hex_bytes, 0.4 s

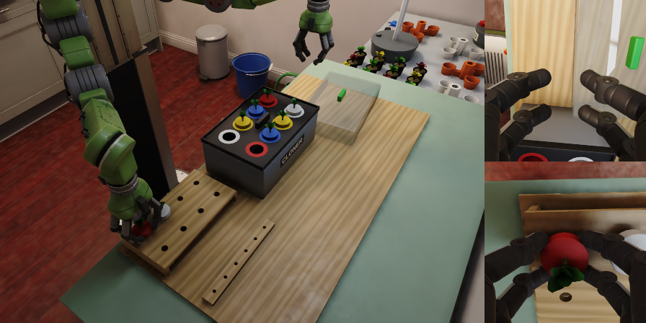R -260 702 489, 0 100 0, 58 0 82, 28, tips 18 -22 147, 18 21 147, -18 21 147, -18 -22 147. L 198 575 1028, 0 100 0, 86 0 -51, 25, tips 19 20 146, 18 -20 146, -18 -21 146, -18 21 146. Base. Camera 774, -2 71 71, 100 3 0

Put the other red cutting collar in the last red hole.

7809834B0800800800EB480586C7EB80077B7D68007787CB80085B7D7800800800800800800CDC800800800800800800800800800800800800800800800
